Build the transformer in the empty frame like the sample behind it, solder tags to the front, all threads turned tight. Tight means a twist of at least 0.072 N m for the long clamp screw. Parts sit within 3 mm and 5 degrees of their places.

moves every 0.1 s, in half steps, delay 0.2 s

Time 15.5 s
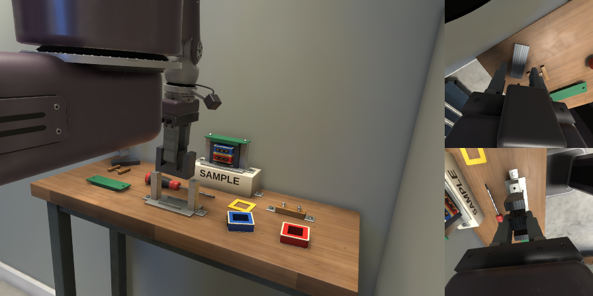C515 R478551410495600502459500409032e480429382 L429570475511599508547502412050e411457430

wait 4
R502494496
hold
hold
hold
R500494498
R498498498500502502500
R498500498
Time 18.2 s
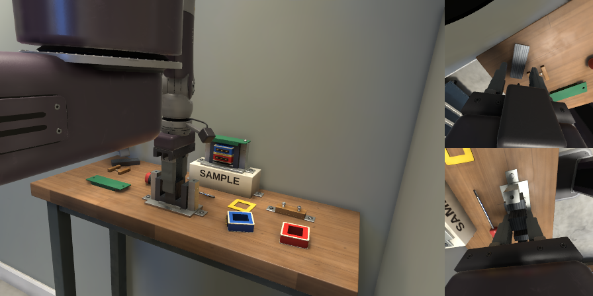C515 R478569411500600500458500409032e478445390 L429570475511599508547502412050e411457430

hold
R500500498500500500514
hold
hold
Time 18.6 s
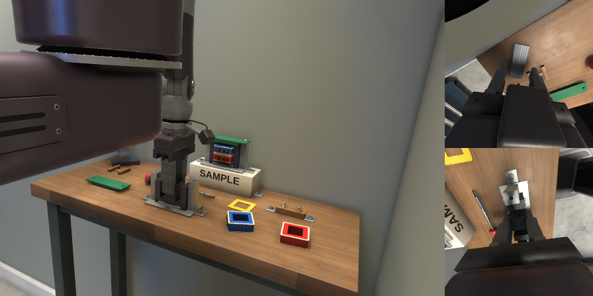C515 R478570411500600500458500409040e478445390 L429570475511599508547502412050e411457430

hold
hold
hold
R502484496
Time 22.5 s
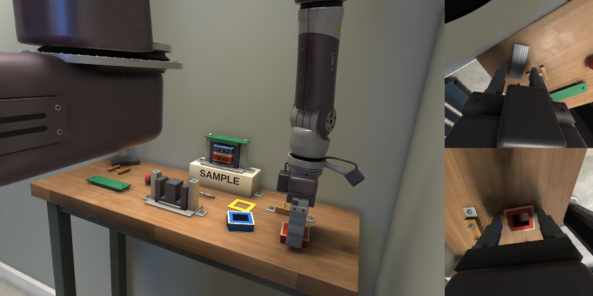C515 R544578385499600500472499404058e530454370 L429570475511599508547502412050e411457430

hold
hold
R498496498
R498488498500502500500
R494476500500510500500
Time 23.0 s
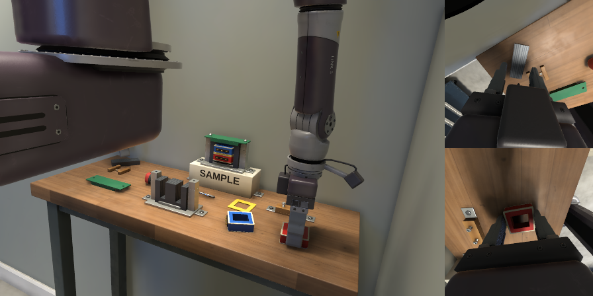C515 R544578384500600500472500404059e530454370 L429570475511599508547502412050e411457430

R488468503500520500500
R478462506500534500500
R469458511500548498500
R459458515500562500500
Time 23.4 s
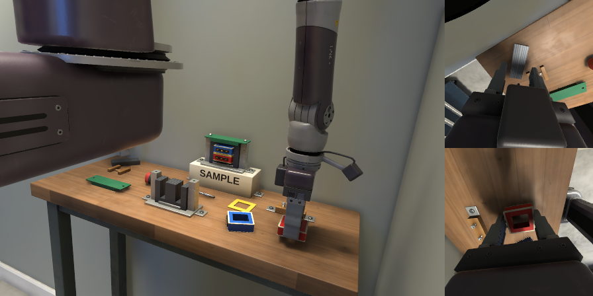C515 R542573385500600500458500409059e528448370 L429570475511599508547502412050e411457430

R449464518500574500500
R443470521500580500500
R440474523500584500500
R438478523500584502500
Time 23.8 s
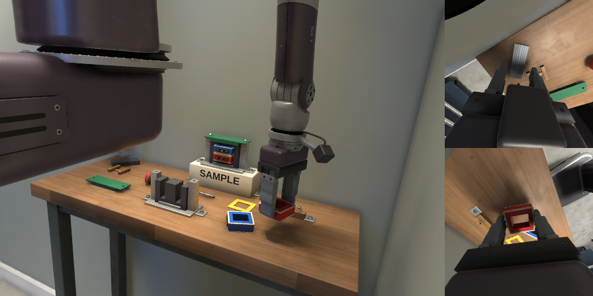C515 R531565389501600500418501443059e519441373 L429570475511599508547502412050e411457430

R436480523500584502500
R436480523500584500500
R436480523500584500500
R436482523500584500500
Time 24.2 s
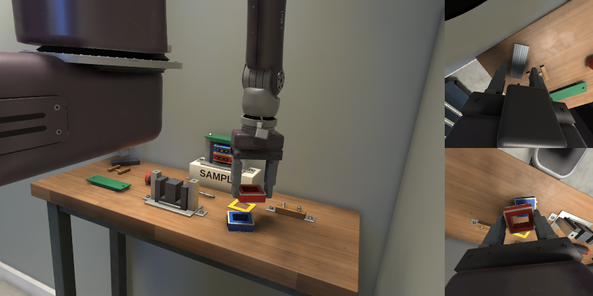C515 R518561395501600500400501502059e509436377 L429570475511599508547502412050e411457430

R436482523500584500500
R436482523500584502500
R436482523502584502500
R436482525502584500500
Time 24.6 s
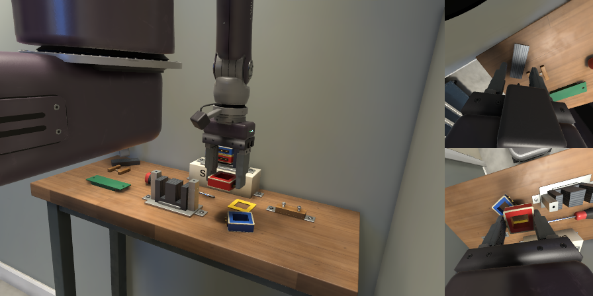C515 R504557400500600500420501560059e498433380 L429570475511599508547502412050e411457430

R436484525500584500500
R436488525500586500500
R440494525502584500500
R447504520502578502500
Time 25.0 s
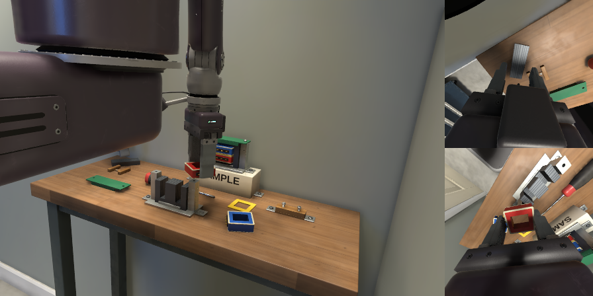C515 R490554405501600500472501596059e487431382 L429570475511599508547502412050e411457430

R455516516502574502500
R467522511500562500500
R477524508500548500500
R488522503502532500500
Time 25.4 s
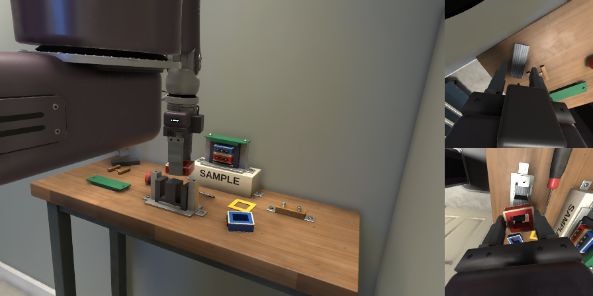C515 R480557409501600500525500597059e480435384 L429570475511599508547502412050e411457430

R496518500502520500500
R500508498500510502500
hold
Re499498516
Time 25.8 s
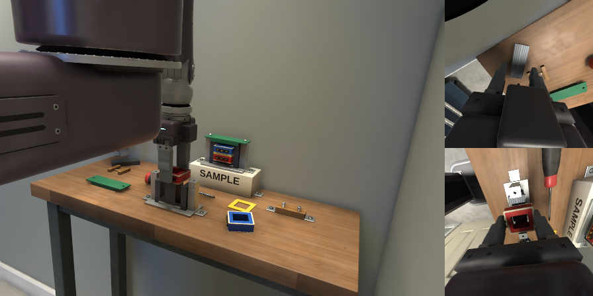C515 R478562410500600500541500591059e479439386 L429570475511599508547502412050e411457430

hold
hold
hold
hold
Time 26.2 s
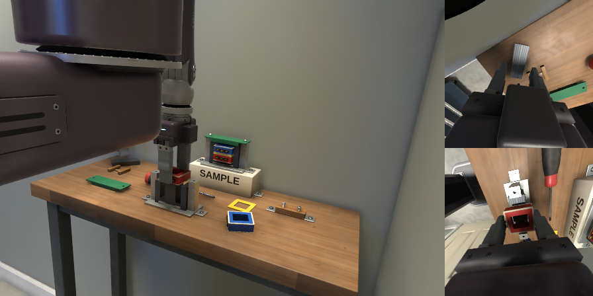C515 R478562410500600500541501591059e479438387 L429570475511599508547502412050e411457430

hold
R502498496
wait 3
R500504496
R498510496
R498514496502500500500
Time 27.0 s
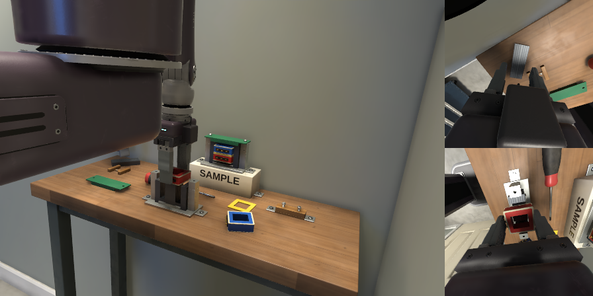C515 R479562410500600500541501591059e479439387 L429570475511599508547502412050e411457430

R500518498
R500532496
R500542496500502500500
R500538498
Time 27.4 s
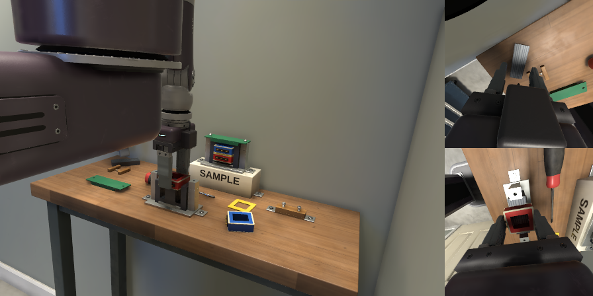C515 R478566410500600500541500591059e479443389 L429570475511599508547502412050e411457430

R500526496
hold
R500500496
hold
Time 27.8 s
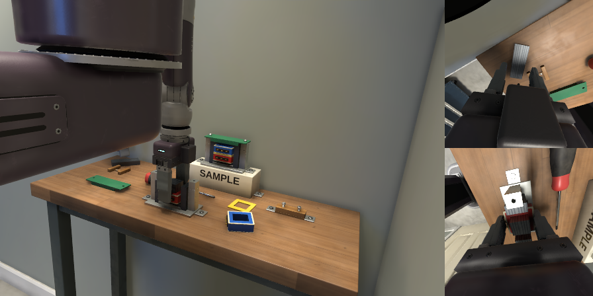C515 R478573410500600501542499591059e478449391 L429570475511599508547502412050e411457430

hold
R500500496500500500514
hold
hold
R502498500
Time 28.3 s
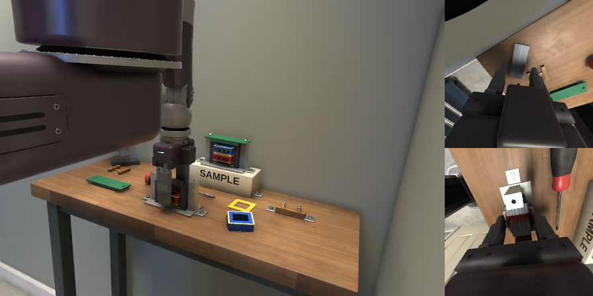C515 R478574409500600501542499591073e478449391 L429570475511599508547502412050e411457430

hold
hold
hold
R500484498
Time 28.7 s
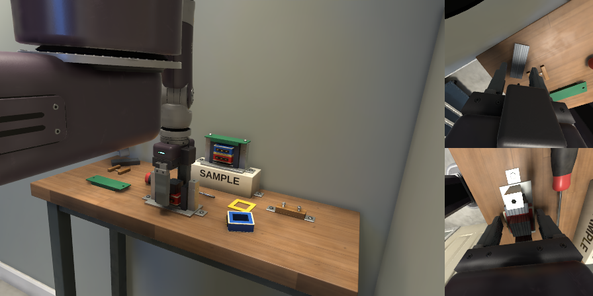C515 R478574410500600501542500591073e479449391 L429570475511599508547502412050e411457430

R500470498500498500500
R506454500500488500500
R516444499500476500500
R530442502500460500500
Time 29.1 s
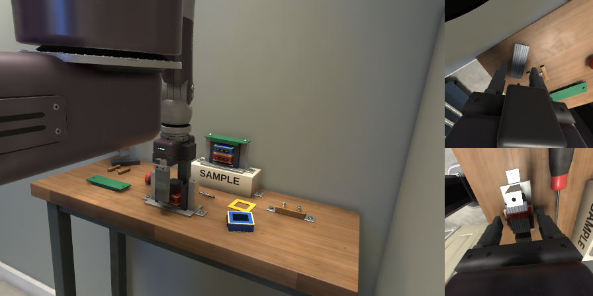C515 R478570409500600500540500591073e479444389 L429570475511599508547502412050e411457430

R545448504500448500500
R563464507498432500500
R577484508498420500500
R587510511500416500500
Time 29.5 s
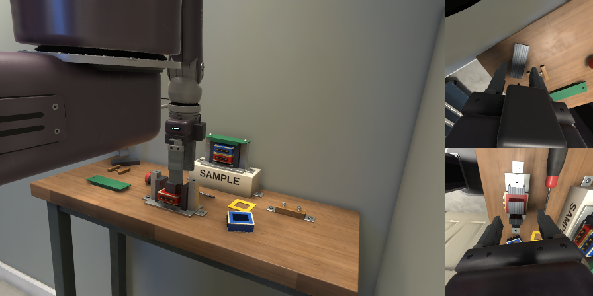C515 R486558411500600501508499600073e486435385 L429570475511599508547502412050e411457430

R591528511500414500500
R587542509500416498500
R579550510500422498500
R565548507500434498500
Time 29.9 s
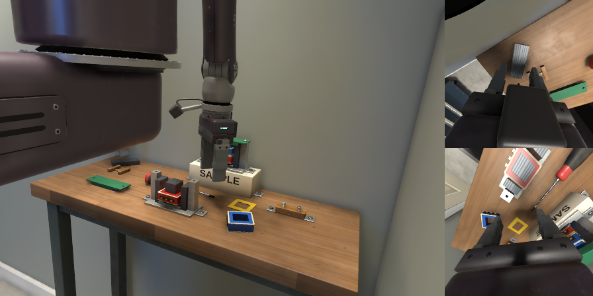C515 R504561414499600500448499586073e499442385 L429570475511599508547502412050e411457430

R550542504502446498500
R534532503502460498500
R520524502500474498500
R510512499500488500500
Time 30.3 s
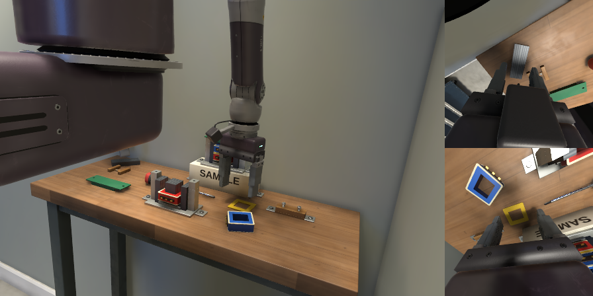C515 R518571415500600500416500554073e507452387 L429570475511599508547502412050e411457430

R502504498
hold
hold
hold
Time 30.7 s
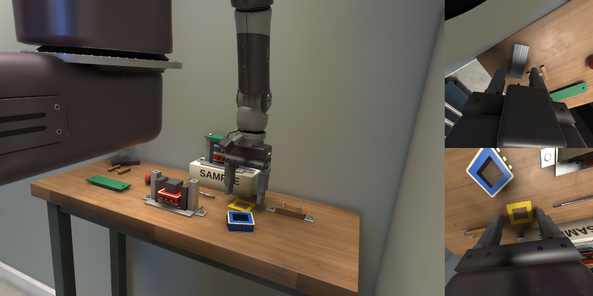C515 R520574416499600500411500546073e508454387 L429570475511599508547502412050e411457430

hold
R498512498
R496524500
R496528498
R498522498
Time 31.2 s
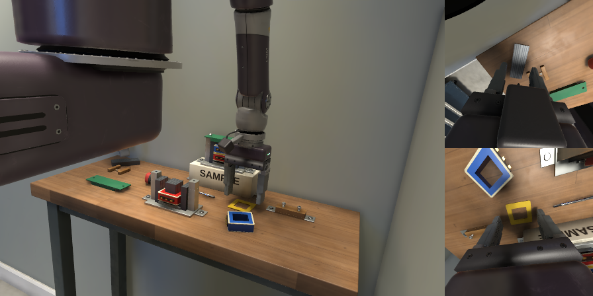C515 R519576416500600500412500547073e508456388 L429570475511599508547502412050e411457430

hold
R500502498502500500477
hold
hold
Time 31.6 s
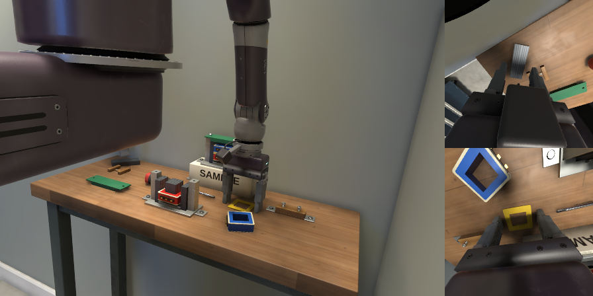C515 R519579416500600500412500547072e508459388 L429570475511599508547502412050e411457430

hold
hold
R500498498500500500496
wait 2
R500492498
R498486498500502498500
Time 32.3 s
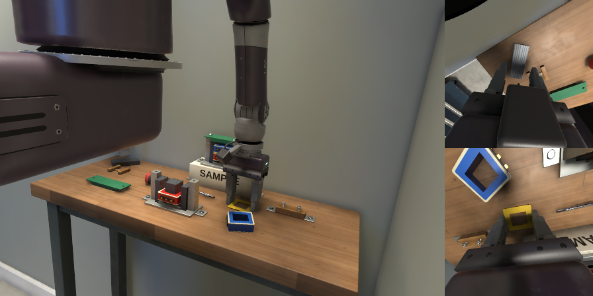C515 R519579416500600500412500547053e508459388 L429570475511599508547502412050e411457430

R494474498500508498500
R486464497500518500500
R473454494500530500500
R461448493500540500500
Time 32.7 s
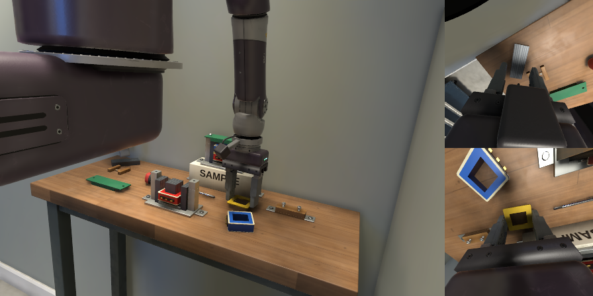C515 R518574416500600500415500553053e506454387 L429570475511599508547502412050e411457430

R447444490500554502500
R435442489500566502500
R425444488498572500500
R419450488498574500500
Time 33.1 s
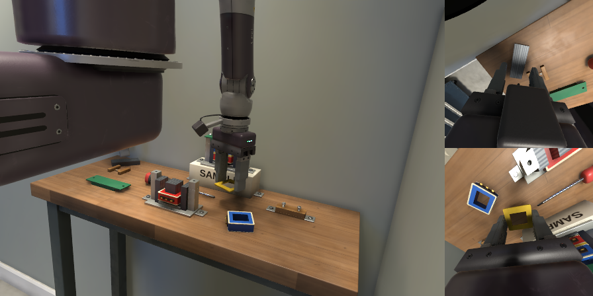C515 R507563414500600501441500581053e498442385 L429570475511599508547502412050e411457430

R415462487500576502500
R417476487500576502500
R429494488500570500500
R443512491500564500500
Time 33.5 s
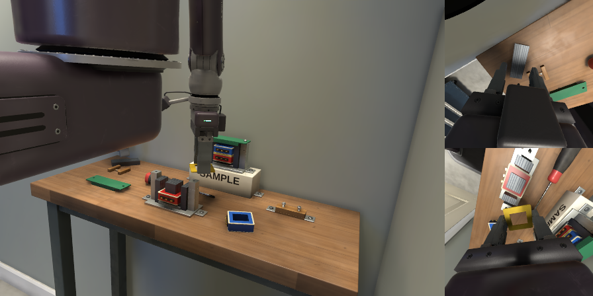C515 R489555412500600500493500600053e486434383 L429570475511599508547502412050e411457430

R457524493500554502500
R471530494500542502500
R486528495502530500500
R496524496502518500500
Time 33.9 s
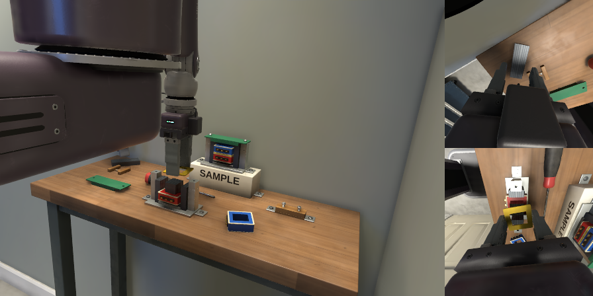C515 R479559410500600499534501594053e479437385 L429570475511599508547502412050e411457430

R500512498
hold
R500498498500500500500
hold
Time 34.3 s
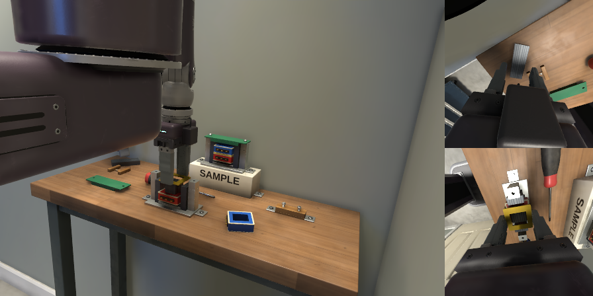C515 R479563410500600500541500591053e479440386 L429570475511599508547502412050e411457430

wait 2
R500506496
R500512498
R498518498
R500522498
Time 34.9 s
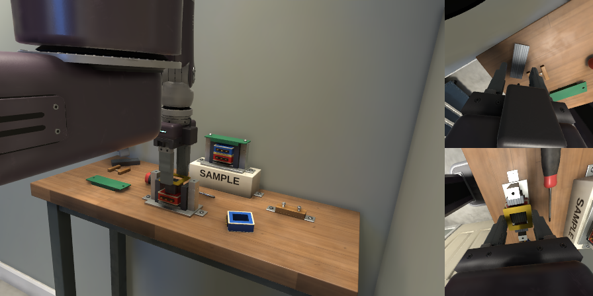C515 R478564410500600500541500591053e479441387 L429570475511599508547502412050e411457430

R500524498
R500522498
R500512498
hold
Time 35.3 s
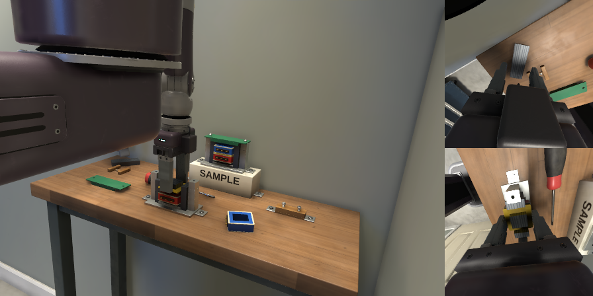C515 R478569410500600500541500591053e478446389 L429570475511599508547502412050e411457430

hold
R502500498500500502515
hold
hold
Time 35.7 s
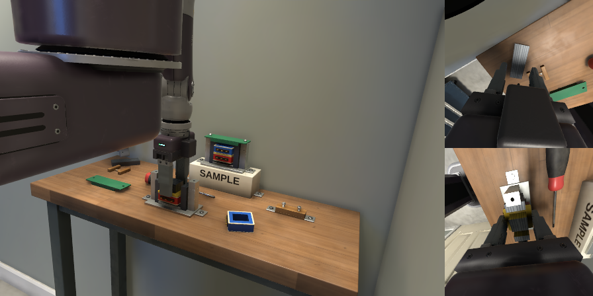C515 R478570410500600500541500591053e479446389 L429570475511599508547502412050e411457430

hold
hold
hold
R500488496502498500500
R504476496502494500500
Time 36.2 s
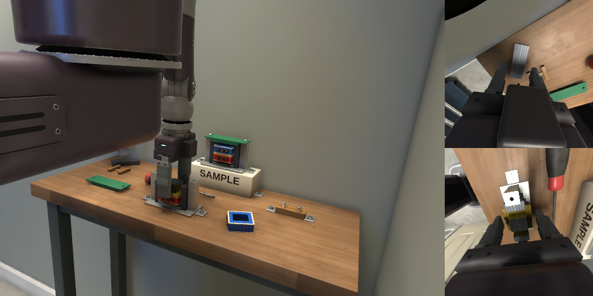C515 R478570410499600500541500591068e479446389 L429570475511599508547502412050e411457430

R511470493500484500500
R519468488498472500508
R529466486498458500500
R539466481500448500500
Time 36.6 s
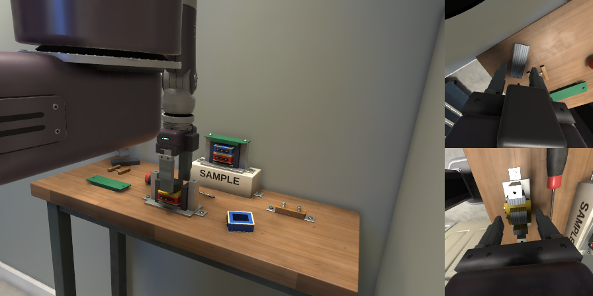C515 R480564409499600500530500595075e480441387 L429570475511599508547502412050e411457430

R548472476500436500500
R554480472498426500500
R558488471498422500500
R560492471498422500500
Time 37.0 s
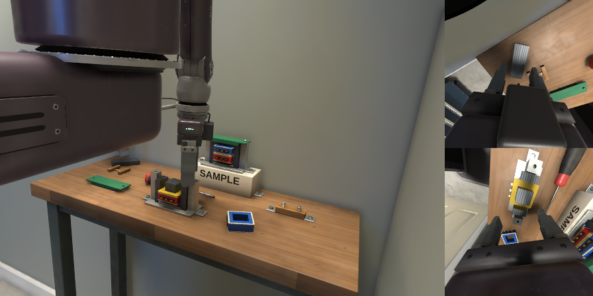C515 R490558405499600500484500599076e488435383 L429570475511599508547502412050e411457430

R558494471498422500500
R558498471498420500500
R556506473498422500500
R552514474498422500500
